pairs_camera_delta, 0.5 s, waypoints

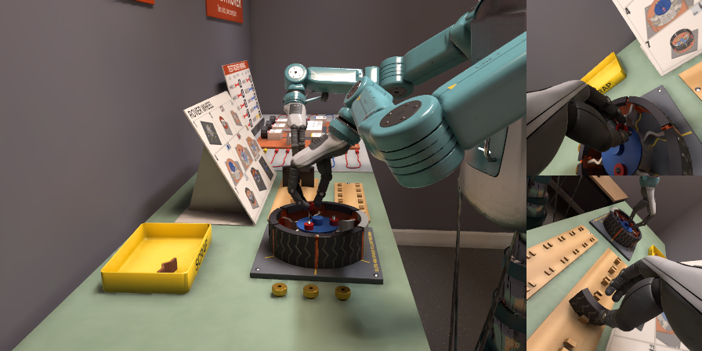R 98 -62 1276, 2 96 27, -14 27 -95, 24, tips 15 27 125, 24 66 125, 7 66 125. L 93 50 908, 2 96 28, 99 -5 11, 8, tips 15 -34 124, 24 -57 126, 7 -57 126. Base. Camera 387, -2 -96 -27

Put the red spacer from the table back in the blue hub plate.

R: position x=+0 y=+0 z=+0 grip=-1 thumb thumb_x=+0 thumb_y=+0 thumb_z=+0 index index_x=+0 index_y=+0 index_z=+0 middle middle_x=+0 middle_y=+0 middle_z=+0 | L: position x=+0 y=+11 z=+2 grip=-8 thumb thumb_x=+1 thumb_y=-12 thumb_z=-4 index index_x=-1 index_y=+7 index_z=-2 middle middle_x=-1 middle_y=+6 middle_z=-3 | base forward=+0 left=+0 turn_left=+0.0
